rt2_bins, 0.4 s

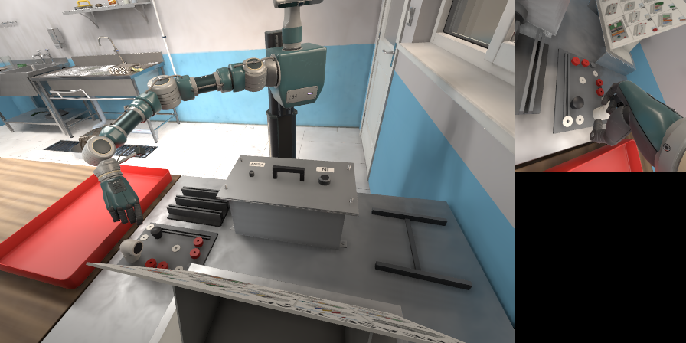R 435 -656 91, 8 -10 -99, 88 47 2, 19, tips 16 23 106, 17 71 108, 6 44 74, -10 40 66, -21 39 60. Base. Camera 1012 -395 587, -80 17 -58, 26 96 -9

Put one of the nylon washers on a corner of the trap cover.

0 126 124 84 144 140 103 204 128 128 128 128 128 128 128 128 128 128 128 128 128 128 128 128 128 128
